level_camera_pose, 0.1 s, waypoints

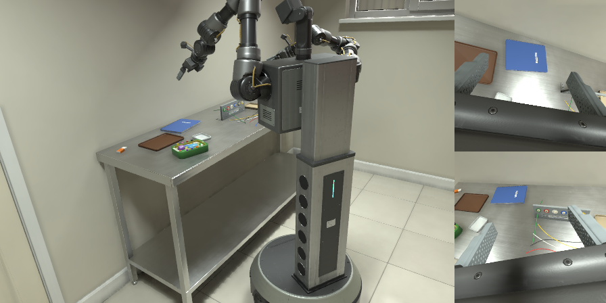R 199 294 1905, -87 41 29, 29 -6 95, 100. L -212 287 1702, -49 61 62, 65 -22 73, 110. Base. Camera 1485, -2 39 92, 100 6 0
R550574726413541529529494595100 L447572675451561562565478573110 B500500500

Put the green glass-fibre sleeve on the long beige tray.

R541585729413540528528494596090 L447572676
